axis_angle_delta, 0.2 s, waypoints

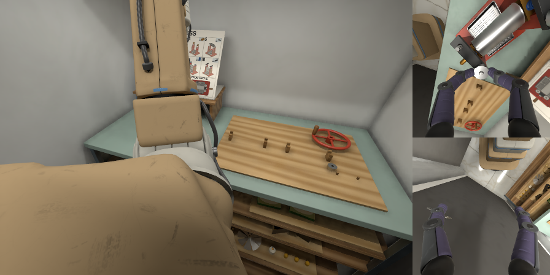R 347 -215 298, 0 0 -100, 0 100 0, 126, tips 0 -74 146, 0 74 147. L 64 720 203, 1 1 -100, 6 100 1, 22, tips 0 20 145, 0 -19 146. Base. Head 80 36. Camera 45 89 479, 14 79 -59, 99 -17 0

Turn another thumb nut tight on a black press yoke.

right position: 0.0 0.0 0.0; rotation: 0.79 -0.62 -0.04 0.1
left position: 0.0 0.0 0.1; rotation: 0.00 0.01 -1.00 25.3; gripper: 0.7; thumb: 0.0 -2.6 -1.3; index: 0.0 3.9 -2.2
base: 0.0 0.0 0.0
